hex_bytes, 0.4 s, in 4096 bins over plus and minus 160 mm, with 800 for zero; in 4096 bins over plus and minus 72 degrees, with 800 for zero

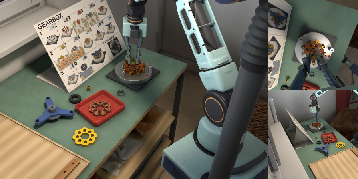R 26 814 1204, 0 100 0, 100 0 -4, 19. Base. Camera 903, 2 63 77, 100 -4 0

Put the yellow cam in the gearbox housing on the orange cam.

7FF80383A800800800FFA800800800
